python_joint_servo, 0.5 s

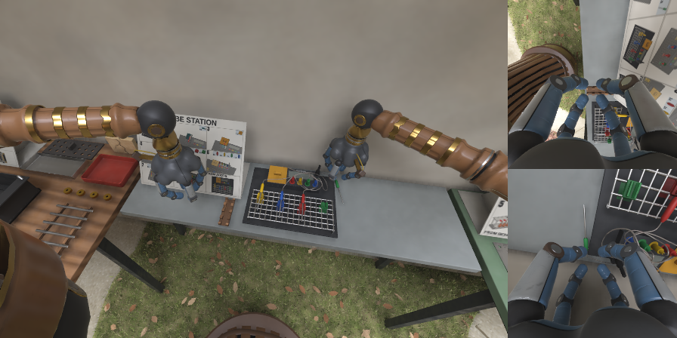R joints 45 75 -93 98 72 -86 -3, 713 -211 87, 6 0 -100, 55 83 3, 36, tips 0 -27 179, 28 0 179, 0 28 179, -28 0 179. L joints 71 92 -100 136 83 -81 -69, 483 292 169, 2 -1 -100, 71 70 1, 29, tips 0 24 179, 25 0 179, 0 -24 179, -24 0 179. Torso joints 390. Base. Camera 113 13 770, 63 11 -77, 17 -99 0
right.servo_j([0.791, 1.317, -1.631, 1.711, 1.264, -1.509, -0.049])
right.gripper.move(0.036)
right.move_thumb(0.000, -0.027, 0.179)
right.move_index(0.028, 0.000, 0.179)
right.move_middle(0.000, 0.028, 0.179)
right.move_ring(-0.028, 0.000, 0.179)
left.servo_j([1.233, 1.605, -1.738, 2.376, 1.457, -1.413, -1.211])
left.gripper.move(0.029)
left.move_thumb(0.000, 0.024, 0.179)
left.move_index(0.025, 0.000, 0.179)
left.move_middle(0.000, -0.024, 0.179)
left.move_ring(-0.024, 0.000, 0.179)
torso.move(0.390)
base.move(0.000, 0.000, 0.000)

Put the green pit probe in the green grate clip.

right.servo_j([0.797, 1.307, -1.651, 1.693, 1.246, -1.484, -0.079])
right.move_middle(0.000, 0.029, 0.179)
left.move_middle(0.000, -0.025, 0.179)
left.move_ring(-0.025, 0.000, 0.179)
